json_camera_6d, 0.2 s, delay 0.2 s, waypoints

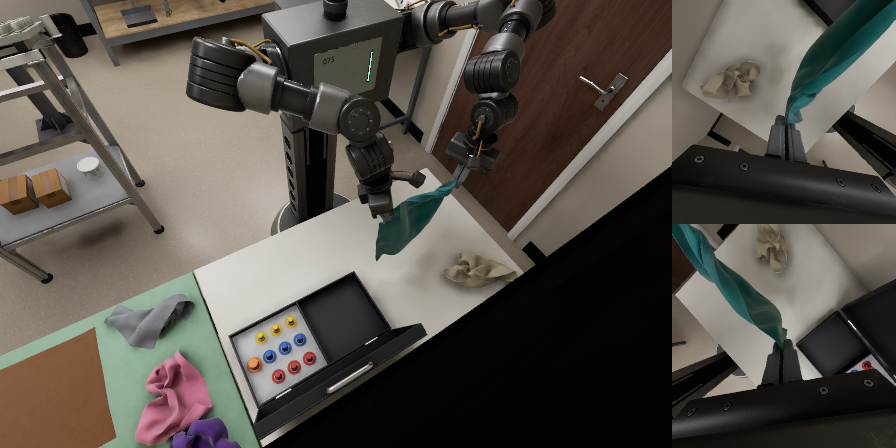R 120 -23 825, 27 52 81, 3 84 -54, 2. L 311 -108 891, -11 61 78, -81 -51 28, 2. Base. Camera 1835, 5 -54 -84
{"right": {"position": [0.120, -0.023, 0.825], "rotation": [0.962, -0.167, -0.214, 0.026, 0.840, -0.543], "gripper": 0.002}, "left": {"position": [0.311, -0.108, 0.891], "rotation": [-0.570, 0.609, -0.551, -0.815, -0.506, 0.283], "gripper": 0.002}, "base": [0.000, 0.000, 0.000]}

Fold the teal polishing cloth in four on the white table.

{"right": {"position": [0.120, -0.023, 0.825], "rotation": [0.962, -0.167, -0.215, 0.025, 0.840, -0.542], "gripper": 0.000}, "left": {"position": [0.311, -0.108, 0.891], "rotation": [-0.576, 0.605, -0.550, -0.810, -0.511, 0.287], "gripper": 0.000}, "base": [0.000, 0.000, -0.001]}
